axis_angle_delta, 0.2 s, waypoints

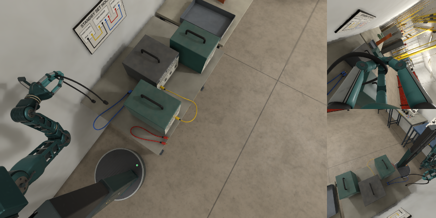R 400 -387 1381, 20 -97 -14, -83 -25 50, 0, tips 0 -6 154, 6 3 154, -5 3 155. Base. Camera -266 -480 2102, 22 -19 -96, -71 -70 -3

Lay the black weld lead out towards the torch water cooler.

position: -0.2 0.0 0.1; rotation: -0.05 0.09 0.99 0.3; gripper: 5.2; thumb: 0.0 3.3 -2.4; index: -3.7 -2.1 -3.6; middle: 3.9 -2.2 -3.9
base: -3.5 -0.1 3.1
